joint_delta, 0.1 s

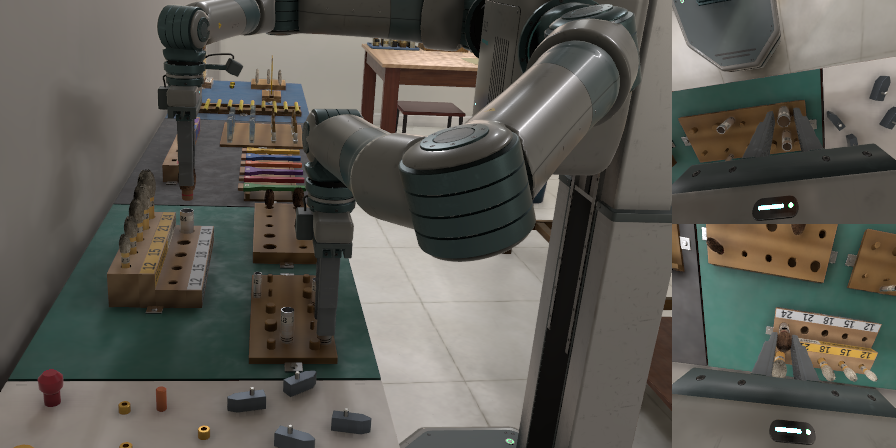R joints 90 27 -93 94 -91 87 -114, 631 -111 135, -1 0 -100, -1 100 0, 25. L joints 73 58 -92 138 -109 86 -99, 404 259 46, 0 0 -100, -1 100 0, 36. Torso joints 674. Base. Camera 489 1169 522, -10 -93 -34, -100 8 5

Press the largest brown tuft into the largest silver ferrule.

R499500499501498498501475 B500500500
